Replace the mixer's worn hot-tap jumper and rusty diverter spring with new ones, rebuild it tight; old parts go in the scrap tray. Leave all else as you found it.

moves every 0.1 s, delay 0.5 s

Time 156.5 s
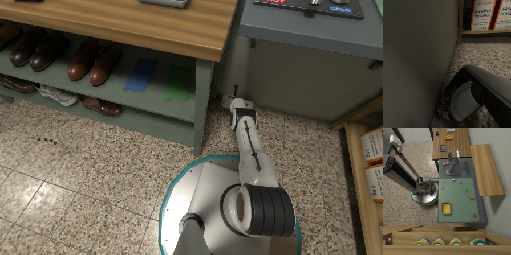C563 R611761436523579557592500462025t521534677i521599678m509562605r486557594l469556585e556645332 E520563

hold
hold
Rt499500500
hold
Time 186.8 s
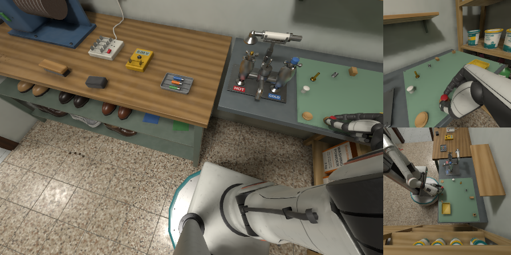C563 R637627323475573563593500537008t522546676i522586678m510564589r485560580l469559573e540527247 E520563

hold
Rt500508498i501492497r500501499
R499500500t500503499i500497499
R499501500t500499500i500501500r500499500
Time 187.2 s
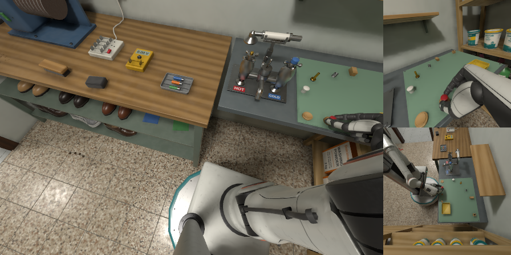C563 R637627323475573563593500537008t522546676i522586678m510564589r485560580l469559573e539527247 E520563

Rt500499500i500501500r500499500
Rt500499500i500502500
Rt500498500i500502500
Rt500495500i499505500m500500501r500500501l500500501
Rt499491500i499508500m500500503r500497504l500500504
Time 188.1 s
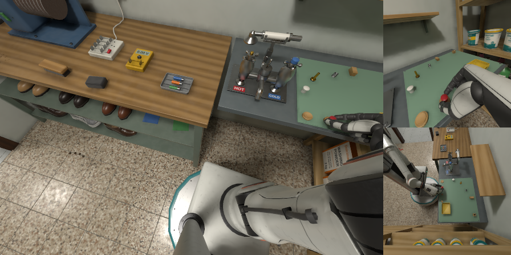C563 R636627323475573563593500537012t522543677i522589678m510563589r486559580l469559573e539527247 E520563

Rm500499505r500500503l501500502
Rr500500503l500500502
R500499500m500501502r500500503l500500502
Rm500501502r500500503l500499502
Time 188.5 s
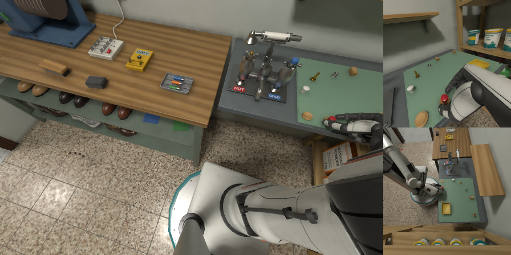C563 R636627323475573563593500537022t521536677i521597678m509562597r486557588l469557580e539527247 E520563

Rm500501502
Rm499501502l501499501 E499500
Rm499501502l501499501 E486495
E458484
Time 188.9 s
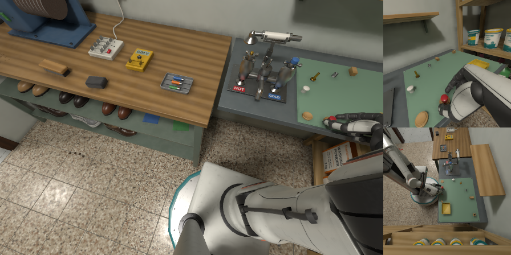C563 R637627323475573563593500537020t521537677i521597678m509560603r486557593l469557582e539527247 E520563

Rm500501501 E424471
E398461
E388457
E397461
E425471
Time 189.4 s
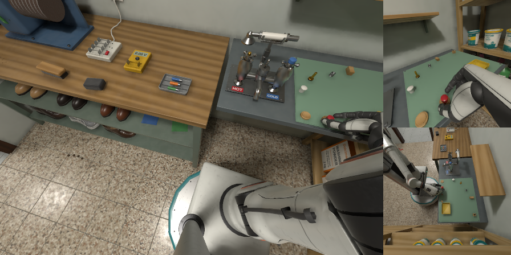C562 R631627330471573562590500543021t521537677i521597678m509561605r486557594l470555584e539527249 E517562

hold
hold
hold
hold
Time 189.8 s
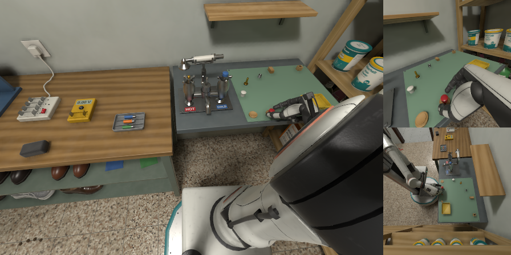C552 R577630375447573543563500578021t521537677i521597678m509561605r486557594l470555585e528530262 E491552

hold
hold
hold
R500494500
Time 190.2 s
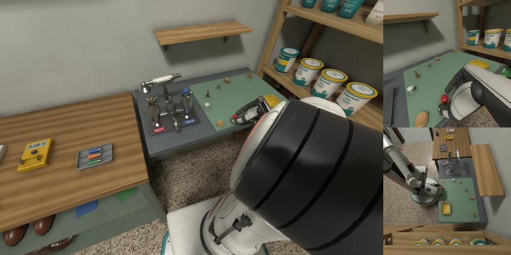C549 R555631384442573535551500586021t521537677i521597678m509561605r486557594l470555585e524531265 E483549

R500489500
R500486500
R500488500
R500492500i501499500
R500497500
Ri500499500
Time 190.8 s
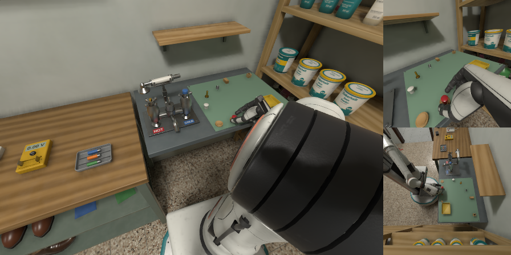C549 R555628384442573535551500586021t522537677i521597678m509561605r486557594l470555585e523531264 E483549

hold
hold
hold
hold
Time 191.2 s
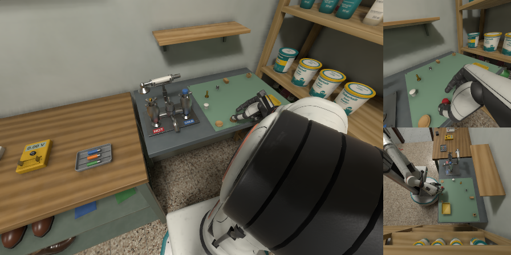C549 R555625384442573535551500586021t522537677i522597678m509562605r486557594l470555585e521531262 E483549

R499500500
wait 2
R500500500
hold
Rt500498500i500502500m500500501
Rt499488502i501515502m499501514
Rt499469503i504532503m498516546
Rt500458500i509542499m497557566
Rt501461496i506532497m500576554
Ri507519496m502565524
Rm503536503
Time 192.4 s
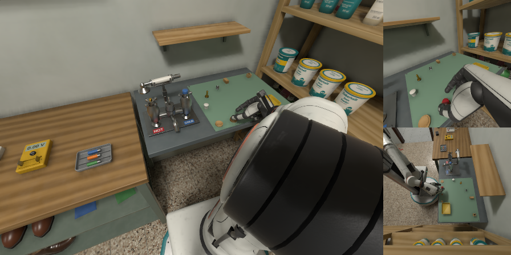C549 R555625384442573535551500586023t521536677i522598679m509561606r486557594l470555585e521531262 E483549

hold
hold
R499492501t500505501i501493501m500494499
R497482503t500511502i500489501m500489500
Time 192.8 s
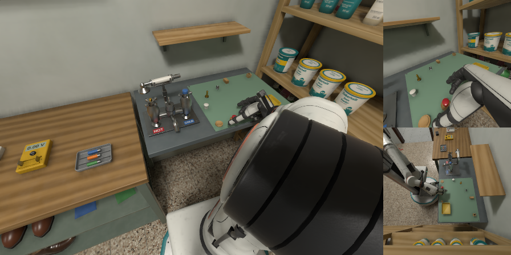C549 R555625384442573535551500586124t521490677i530644678m507626678r486557594l470555585e521531262 E483549

R490470508499500498500t500514501i500488500m500488500
R481461513498500497500t500513500i500489500m500488500
R472459518498499496500t500510500i500489500m500488500
R465462521498498495500t500511500i500488500m500488500
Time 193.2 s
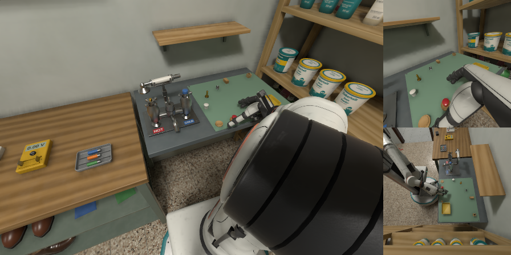C549 R555625384442573535551500586136t521484675i533648677m509648678r486557594l470555585e521531262 E483549

R459466522497499494500t500512500i500489500m500488500
R456469522497499493500t500510500i500489500m500488500
R454471520497498493500t500510500i500488500m500488500
R452475518497498493500t500509500i500488500m500488500
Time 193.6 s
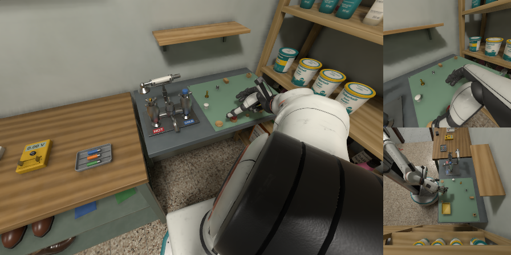C549 R549611388444576533551501586109t522501677i533632678m509632678r486557594l470555585e518533254 E483549

R450477515497499492500t500509500i500489500m500488500
R448479512496498491500t500509500i500495500m500495500
R447481507496498491500t500499500i500499500
R446483504496498491500t500503499i500496499m500497499r500500498l500500499
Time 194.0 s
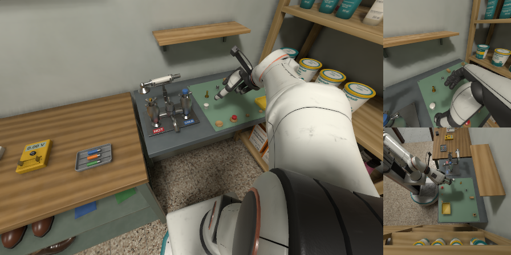C549 R532598397451583528549500587081t522514677i533617678m509617678r486557594l470555585e524533251 E483549

R446485499495498490500t500501500i500498500m500498500r500500499l501500500
R446487493494497490500t500505500l500500501
R446489486494497490500t500501500r500500501l500500501
R449492480494497489500t500505499i500497499m500497499r500500499l500500499
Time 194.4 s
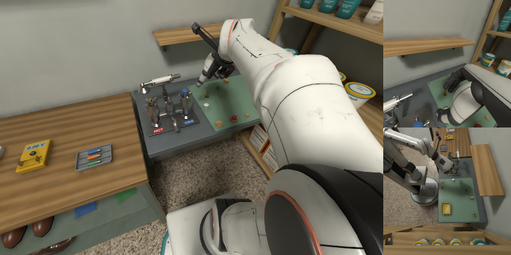C549 R510588403462590521547499588058t522525677i533605678m509605678r486557594l470555585e530532257 E483549

R452496474494497489500t500501500i500499500m500499500r500500501l501500500
R457500468493497490500t500504500i500498500m500498500r500501499l500500499
R463506464494497491500t499500500i500502500m500502500r500500501l500500501
R470511464494497492500m500501500
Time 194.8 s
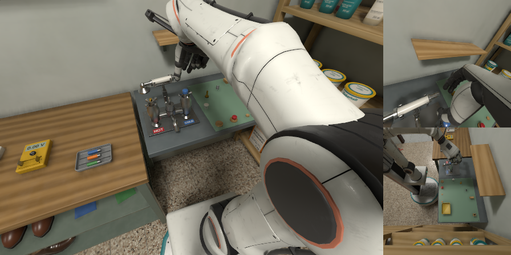C549 R487582401477596513545499589055t522527677i533603678m509603678r486557593l470555585e530531267 E483549

R482514473495498495500
R493514485497499498500
R500509493
R502503498
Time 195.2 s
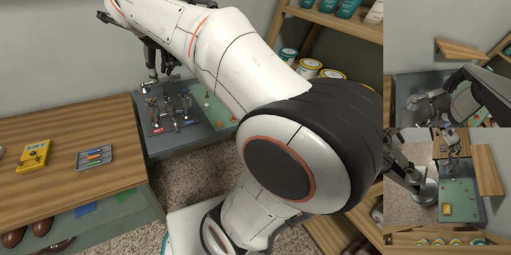C549 R467581389493600505543499590050t522530676i533601678m509602678r486557593l470555584e526531274 E483549

hold
R502500500499500500500
hold
hold
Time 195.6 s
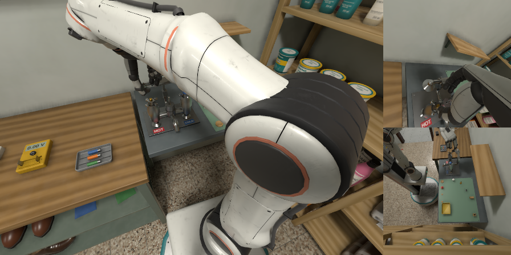C549 R460586379500600501541499591052t521530676i533603678m509603678r486557594l470555585e525531275 E483549

hold
hold
hold
R502499499
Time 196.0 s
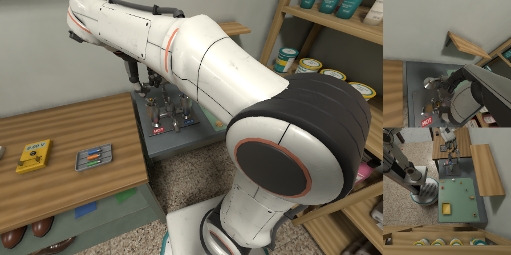C549 R460587379500600500541500591052t521530676i533603678m509603678r486557594l470555585e525531275 E483549

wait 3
R501500500500505500500
R501500499500510500500
R501500499500514500500
R502499499500517500500
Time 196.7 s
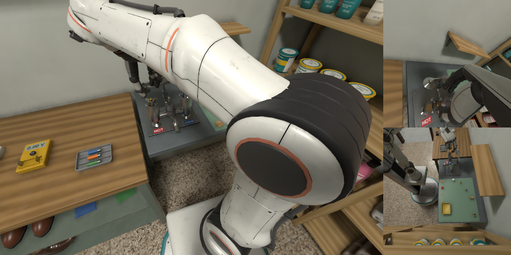C549 R461586379500600500541500591052t521530676i533603678m509603678r486557594l470555585e525531275 E483549

R501500499500518499500
R501500499499518499500
R501501499499518500500
R502501499500519500500
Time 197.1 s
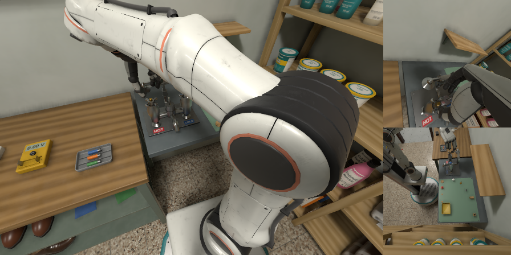C549 R461587379499600500553500585052t521530676i533603678m509603678r486557594l470555585e523531277 E483549

R502501499500519499500
R501502499499518499500
R501502499499518500500
R502502499499518500500
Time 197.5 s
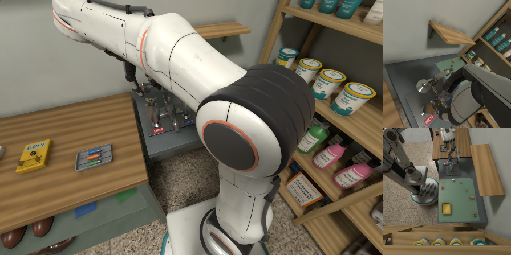C549 R461587378499600500574500567052t521530676i533603678m509603678r486557594l470555585e516532283 E483549

R502503499499519499500
R502506499500518499500
R502511499500516500500
R502516499499514500500
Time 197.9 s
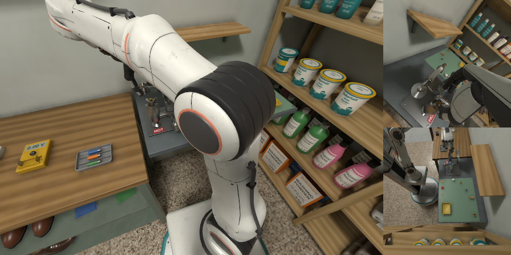C549 R461588378500600500590500544052t521530676i533603678m509603678r486557594l470555585e509535289 E483549

R502521499499508500500
R501524499
R501517499
R501509499
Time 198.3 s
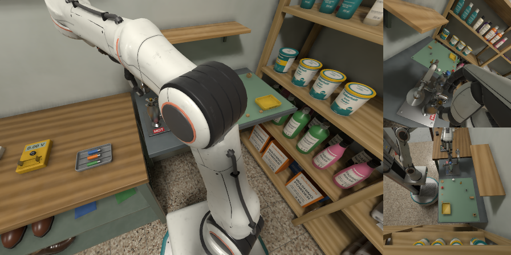C549 R461591377500600500598500518052t521530676i533603678m509603678r486557594l470555585e504538295 E483549

R502503499
hold
hold
hold
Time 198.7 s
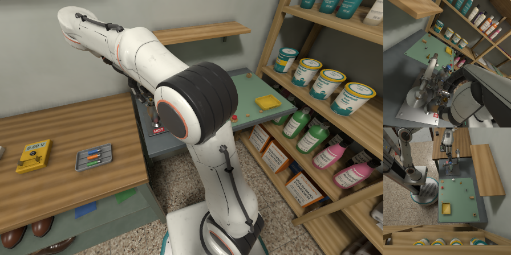C549 R461600377500600499599500511052t521530676i533603678m509603678r486557594l470555585e503539297 E483549

hold
Rt500502500i500499500m500498500
Rt500504500i500496500m500495500
hold
Rt500503500i500496500m500495500
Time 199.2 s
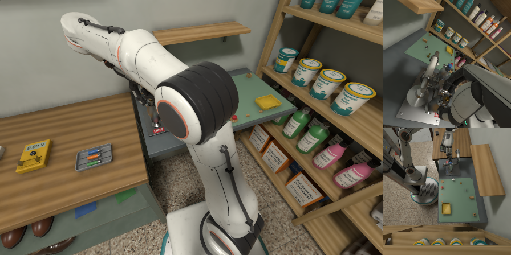C549 R461601377500600499599500511052t521530676i533603678m509603678r486557594l470555585e503539297 E483549

Rt500503500i500496500m500495500
Rm500495500
Rt500503500i500496500m500495500
Rt500503500i500496500m500495500
Rt500503500m500495500
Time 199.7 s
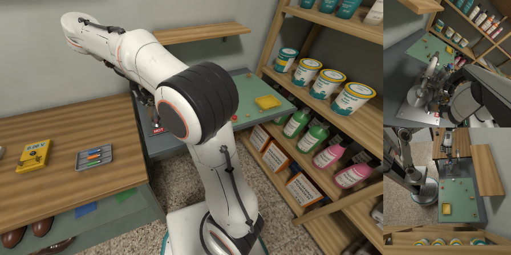C549 R461601377500600499599500512044t521533676i533599678m509598678r486557594l470555585e503539297 E483549

Rt500504500i500501500m501500500
Rt500503500i500499500m500499499r500500499l500500499
Rt501509498i500495499m500496498r500501496l501501497
Rt501515496i499491498m499492497r500500496l501501496
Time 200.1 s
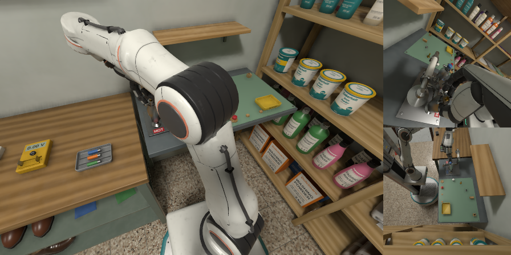C549 R461601377500600499599500512035t521537676i533595678m509591678r486557594l470555585e503539297 E483549

Rt501515496r500500496l501501496
Rt501516496i499490498m499491497r500500496l501501496
Rr500500496
Rr500501496l500501497
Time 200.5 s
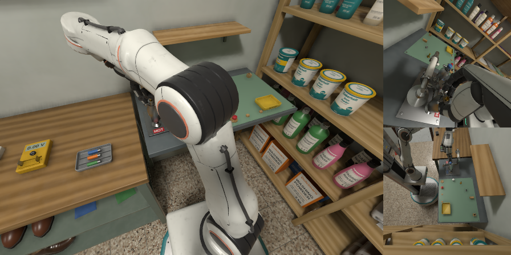C549 R461601377500600499599500512033t521538676i534594678m509590678r486557593l470556584e503539297 E483549

Rm500493497r500501496l500501497
hold
R501498499r499501496l500501497
R501493499
